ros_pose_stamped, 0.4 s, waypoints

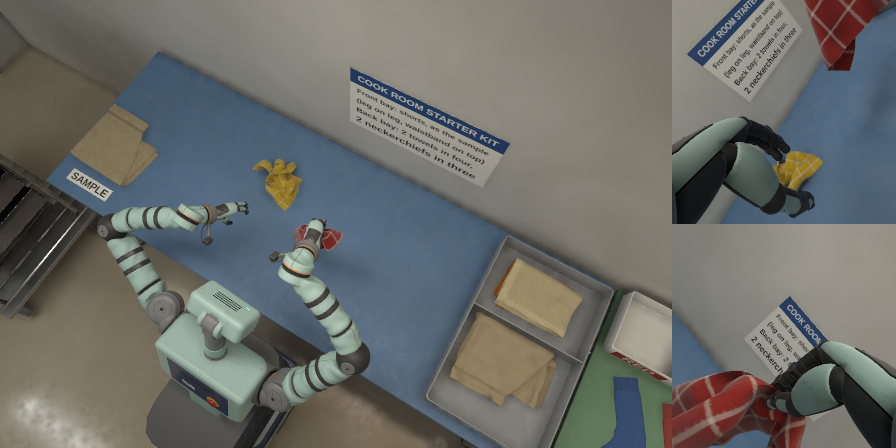R 557 -101 422, 37 6 -93, 91 16 37, 0, tips 13 31 105, 18 44 106, 4 44 107. L 508 198 223, 16 -7 -98, -91 39 -17, 48, tips 13 -9 105, 18 -70 105, 4 -70 105. Base. Camera 215 -407 1707, 28 20 -94, 53 -85 -2
right_pose: {position: {x: 0.5571, y: -0.1015, z: 0.4220}, orientation: {x: 0.632, y: 0.752, z: 0.143, w: 0.124}}
right_gripper: {position: 0.0000}
right_thumb: {thumb_x: 0.0129, thumb_y: 0.0315, thumb_z: 0.1053}
right_index: {index_x: 0.0182, index_y: 0.0439, index_z: 0.1061}
right_middle: {middle_x: 0.0041, middle_y: 0.0441, middle_z: 0.1070}
left_pose: {position: {x: 0.5076, y: 0.1979, z: 0.2226}, orientation: {x: -0.549, y: 0.831, z: -0.074, w: 0.046}}
left_gripper: {position: 0.0485}
left_thumb: {thumb_x: 0.0127, thumb_y: -0.0088, thumb_z: 0.1046}
left_index: {index_x: 0.0176, index_y: -0.0697, index_z: 0.1052}
left_middle: {middle_x: 0.0038, middle_y: -0.0700, middle_z: 0.1052}
base: {forward: 0.0000, left: 0.0000, turn_left: 0.000}

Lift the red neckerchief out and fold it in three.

right_pose: {position: {x: 0.5572, y: -0.1015, z: 0.4220}, orientation: {x: 0.632, y: 0.752, z: 0.144, w: 0.123}}
right_thumb: {thumb_x: 0.0181, thumb_y: 0.0694, thumb_z: 0.0826}
right_index: {index_x: 0.0147, index_y: 0.0182, index_z: 0.0921}
right_middle: {middle_x: 0.0042, middle_y: 0.0282, middle_z: 0.0972}
left_pose: {position: {x: 0.5077, y: 0.1979, z: 0.2225}, orientation: {x: -0.549, y: 0.831, z: -0.074, w: 0.046}}
left_gripper: {position: 0.0486}
left_thumb: {thumb_x: 0.0128, thumb_y: -0.0085, thumb_z: 0.1046}
left_index: {index_x: 0.0184, index_y: -0.0699, index_z: 0.1052}
left_middle: {middle_x: 0.0038, middle_y: -0.0698, middle_z: 0.1051}
